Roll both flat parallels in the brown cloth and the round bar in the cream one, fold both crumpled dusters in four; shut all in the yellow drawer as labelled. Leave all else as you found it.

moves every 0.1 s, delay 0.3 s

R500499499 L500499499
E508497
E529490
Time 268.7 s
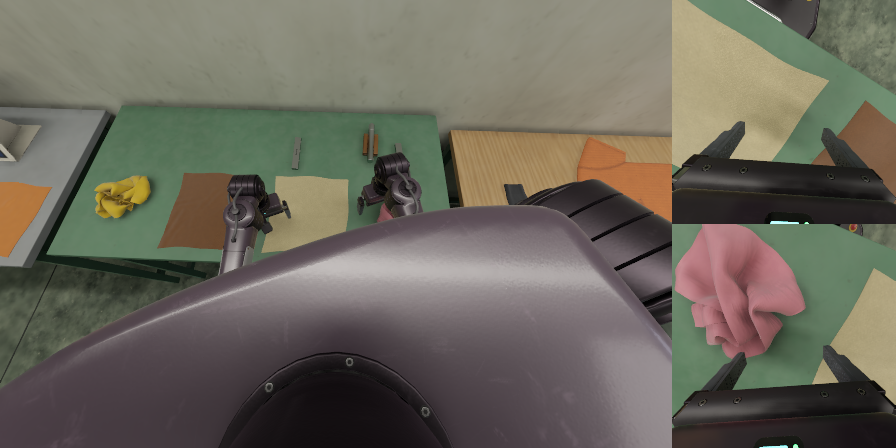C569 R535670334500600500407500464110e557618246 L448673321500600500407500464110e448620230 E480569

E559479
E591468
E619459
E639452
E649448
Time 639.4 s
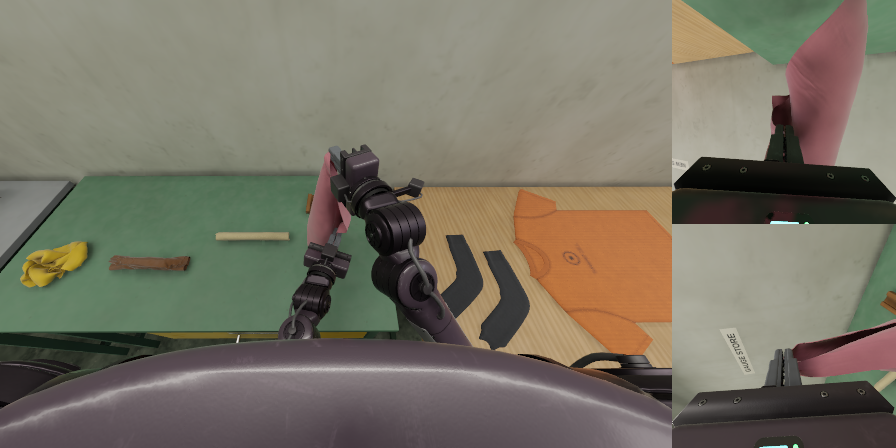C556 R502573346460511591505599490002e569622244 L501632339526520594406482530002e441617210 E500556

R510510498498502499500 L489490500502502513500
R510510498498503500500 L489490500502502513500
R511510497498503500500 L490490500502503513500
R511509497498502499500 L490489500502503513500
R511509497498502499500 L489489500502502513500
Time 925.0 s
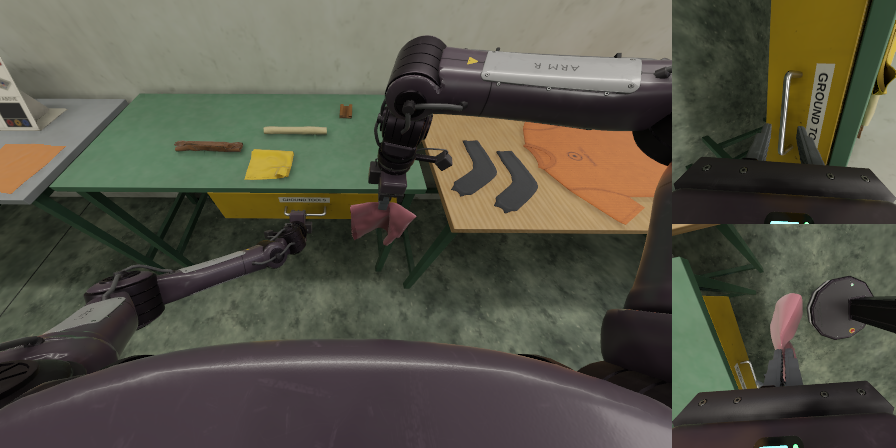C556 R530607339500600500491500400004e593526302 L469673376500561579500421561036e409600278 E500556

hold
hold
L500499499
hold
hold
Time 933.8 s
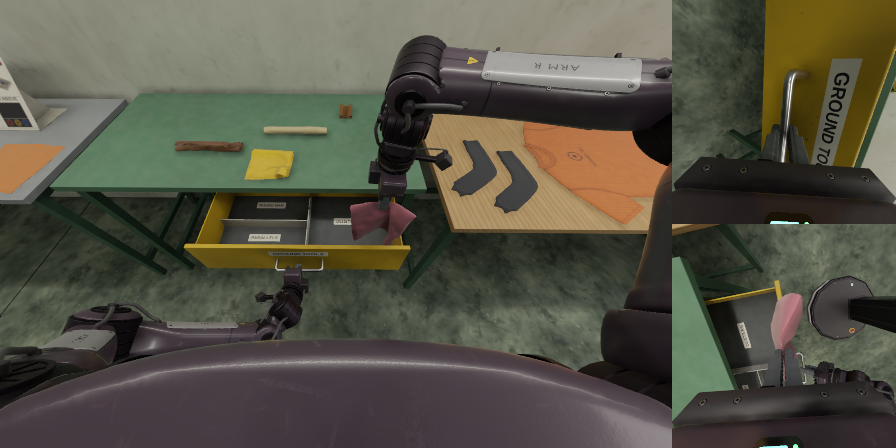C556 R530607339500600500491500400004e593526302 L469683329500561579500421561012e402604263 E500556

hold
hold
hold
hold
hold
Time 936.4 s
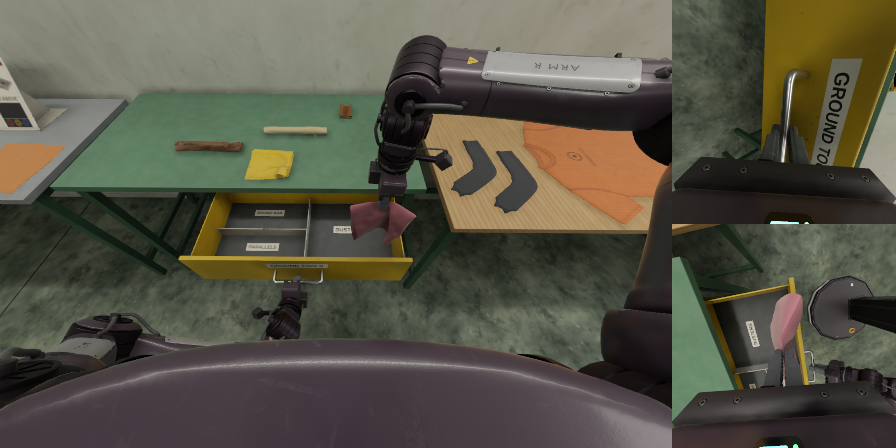C556 R530607339500600500491500400004e593526303 L469683319500561579500421561012e402606260 E500556

hold
L500499497
L500499494
L500499489
L500499486
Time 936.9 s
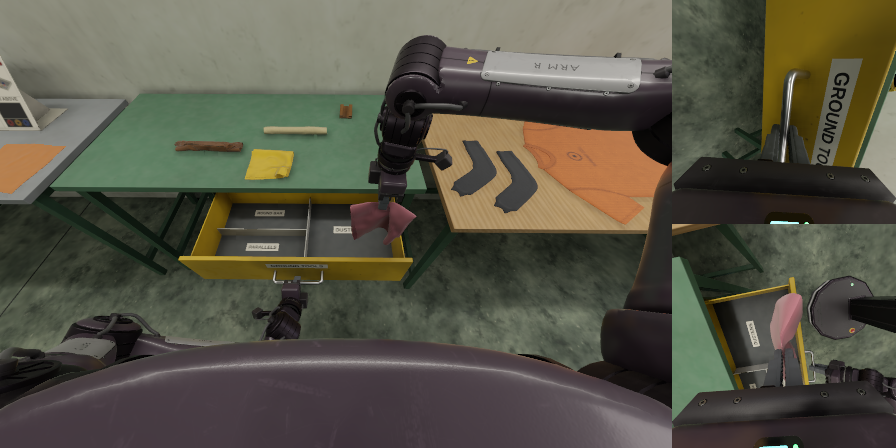C556 R530607339500600500491500400004e593526303 L469683319500561579500421561012e402606260 E500556

L500499487
L500499492
hold
hold
hold
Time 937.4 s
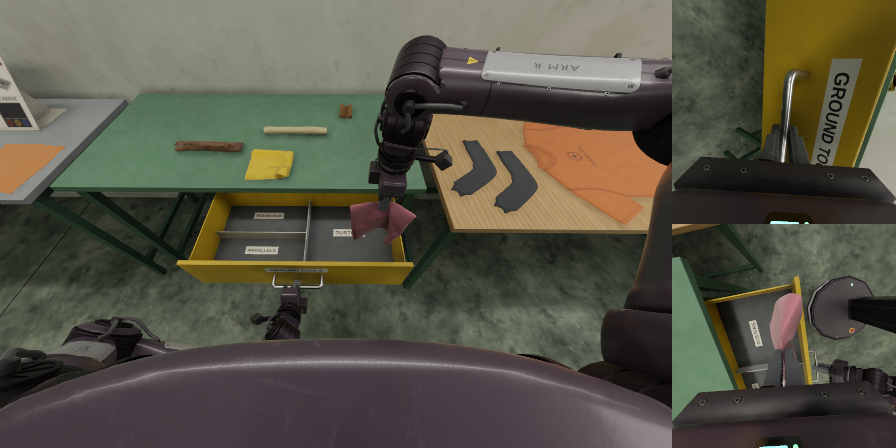C556 R530607339500600500491500400004e593526303 L469683314500561579500421561012e403606258 E500556

hold
hold
hold
L500499494e500498503
L500499490
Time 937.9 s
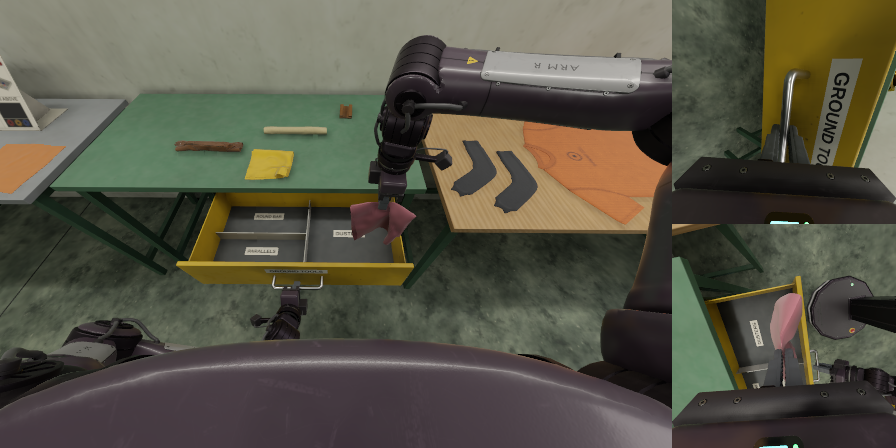C556 R530607339500600500491500400004e593526303 L469683314500561579500421561012e403606258 E500556

L500499488
L500499488
L500499491
hold
hold
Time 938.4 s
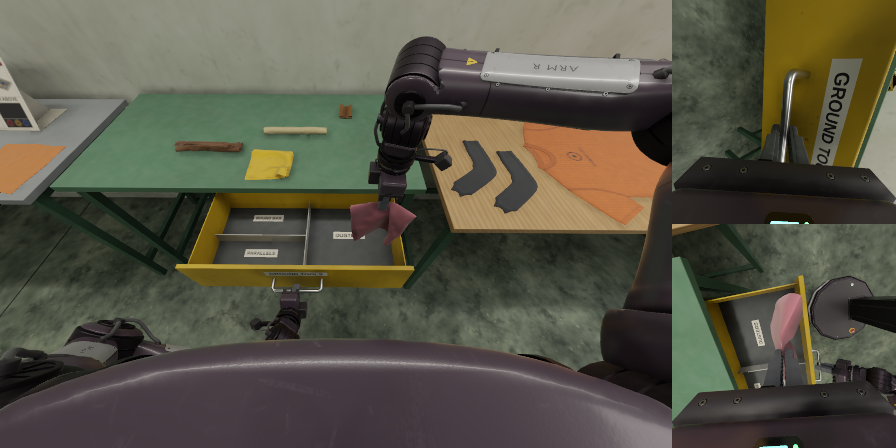C556 R530607339500600500491500400004e592526302 L469683311500561579500421561012e403607257 E500556

hold
hold
hold
hold
hold
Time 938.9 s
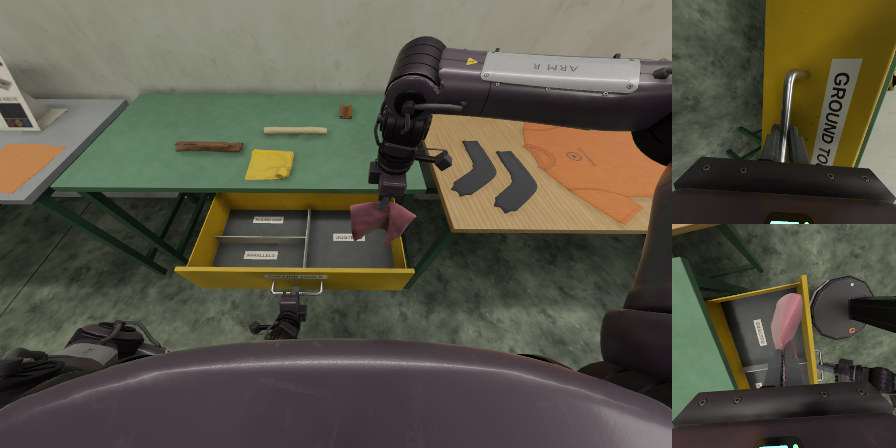C556 R530607339500600500491500400004e592526303 L469683310500561579500421561012e403607257 E500556

hold
hold
hold
hold
hold
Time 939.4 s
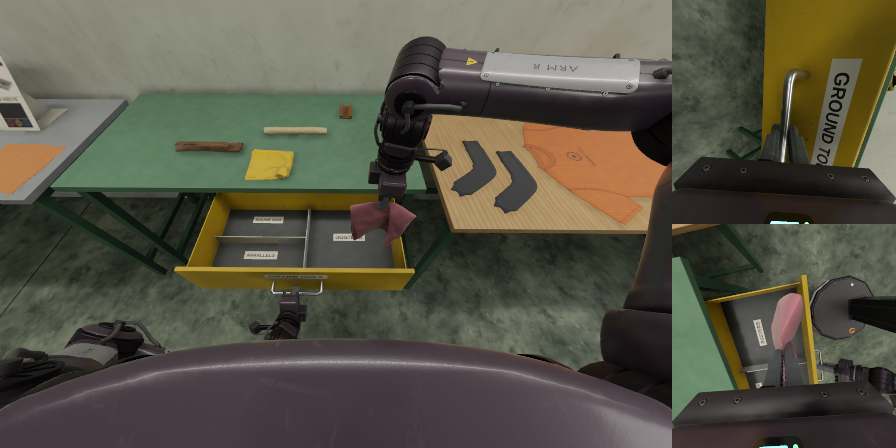C556 R530607339500600500491500400004e592526303 L469683310500561579500421561012e403607257 E500556

hold
hold
hold
hold
hold
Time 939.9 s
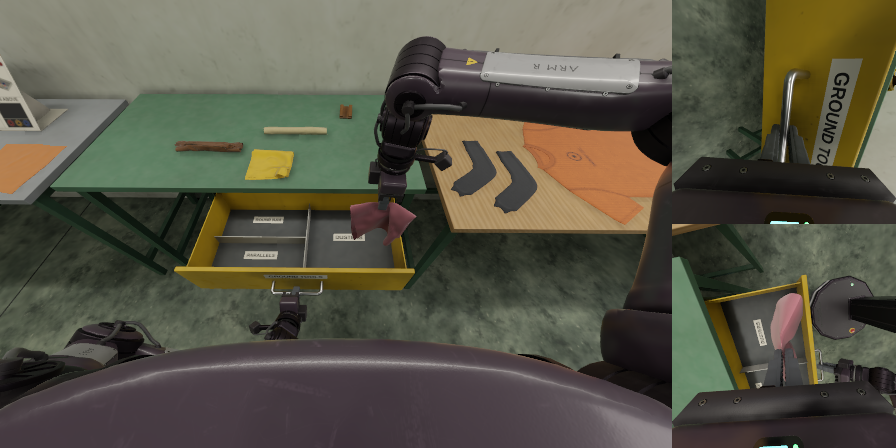C556 R530607339500600500491500400004e592526303 L469683310500561579500421561012e403607257 E500556

hold
R501500500500493500500e497494499 L500499499500500500508
R502501502500486500500e495488498 L500499499500500500510
R501501504500484500500e494487498 L500499499500500500508
R501501504500485500500e493487498 L500499499500500500518
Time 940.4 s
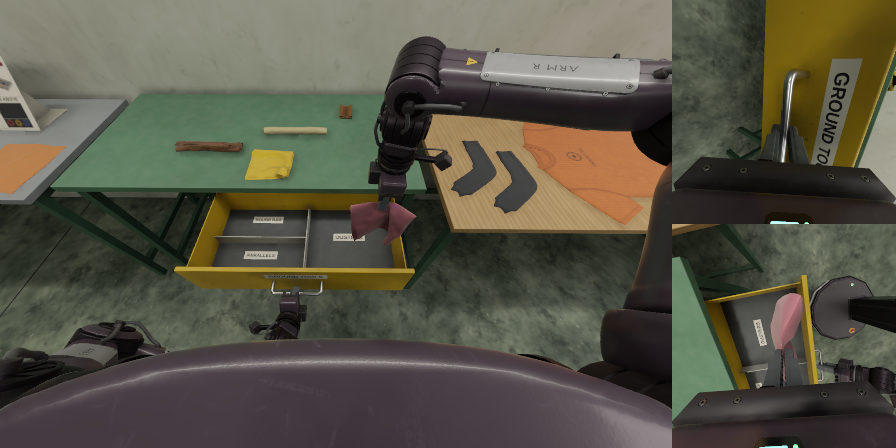C556 R530607339500600500498500400004e592524302 L469683310500561579500421561012e403607257 E500556

R502502504501485500500e493486497
R502502503501485500500e493487497 L501499499
R502502503500485500500 L501498497
R502501503500485500500 L501497494
R502501503500486500500 L500495490e498500493
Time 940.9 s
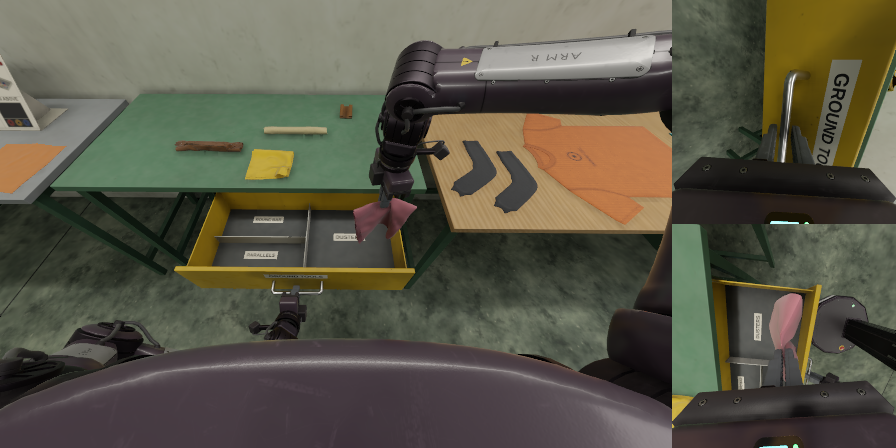C556 R531608342500600500524500403004e589517301 L469682310500561579500421561020e403607257 E500556

R501502503500486500500 L500493487e497501486
R501502503500486500500 L500491485e496502482
R501502503500486500500 L500490486e496501482
R501502503501486500500 L500489489e496500486
R502503503501486500500 L500489493e496499490
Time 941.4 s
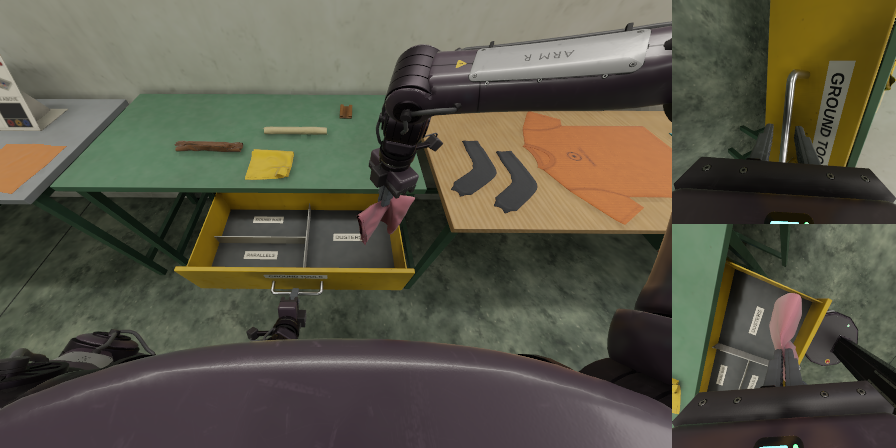C556 R532610345500600500552500415004e588516301 L469679304500561579500421561030e402608252 E500556

R502503503500486500500e498504503 L500488496500501500500e495498493
R502503503500485500500 L499486499499501500500e493496495
R501504503500485500500 L498484502498501501500e491494493
R501504503500485500500 L497482503498502501500e489491492
R502505503500484500500 L496481503498503500500e486488492
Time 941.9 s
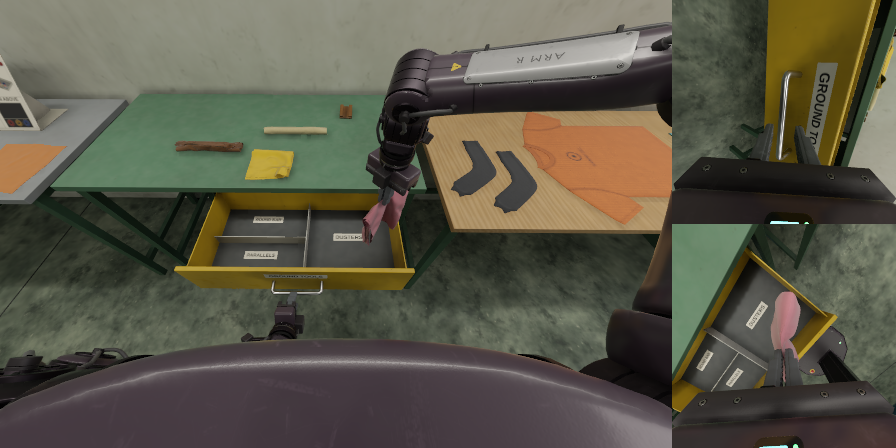C556 R532612347500600500574500433004e587516302 L469672302501562578500422562030e399606246 E500556

R502505503500483500500 L495480505498503500500e485487493
R502505503500484500500 L495479506497504500500e484484499
R502506504501485500500 L495478506496504500500
R502507503501485500500 L494478507496504500500
R503507503500486500500 L494478508496504500500
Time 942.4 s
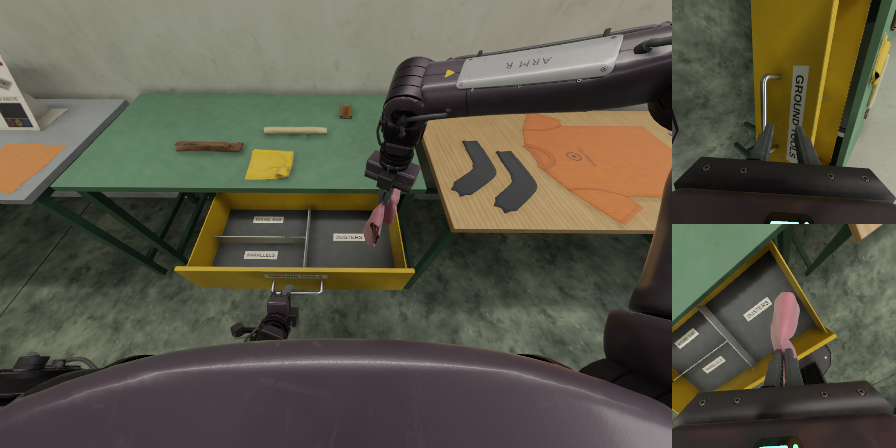C556 R533615349500600500591500458004e585516303 L466661305505567574505426567030e392600242 E500556

R502507503500487500500 L494479508496504500500
R503508502500489500500e499507504 L494480508496504500500
R503509502500491500500e501510504 L494481508496504501500
R503510502500493500500e500510504 L495483507497504501505
R503512501500494500500e499510505 L496485508497504500500
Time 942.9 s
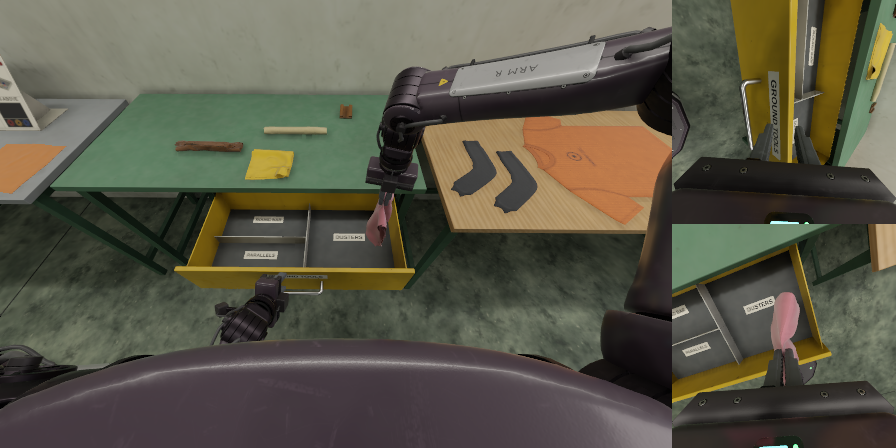C556 R534620352500600500598500481003e584518304 L463650309510573568510431572030e382586245 E500556

R503513501501495500500e501512505 L497485508497504500510
R503516501501495500500 L496486509497504500500
R504518501500495500500 L496488510497504501515
R504521501500496501500e499517506 L495489511497504501500
R503524501500497501500e502523506 L495489512497504501505
